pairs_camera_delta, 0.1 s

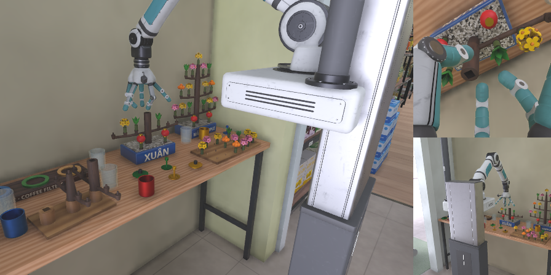R -256 -130 1092, -5 94 35, -79 -25 55, 44, tips 0 -30 146, 111 -36 131, 17 24 146, -17 24 147, -111 -36 131. Base. Camera 500, 5 -94 -34

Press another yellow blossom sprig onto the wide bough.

position x=+51 y=+2 z=+30 rotation rx=+0.3 ry=-6.1 rz=-2.3 grip=+1 thumb thumb_x=+0 thumb_y=+0 thumb_z=+1 index index_x=+2 index_y=-1 index_z=-1 middle middle_x=+0 middle_y=+0 middle_z=+1 ring ring_x=+0 ring_y=+0 ring_z=+1 little little_x=-1 little_y=-1 little_z=-1 | base forward=+0 left=+0 turn_left=+0.0
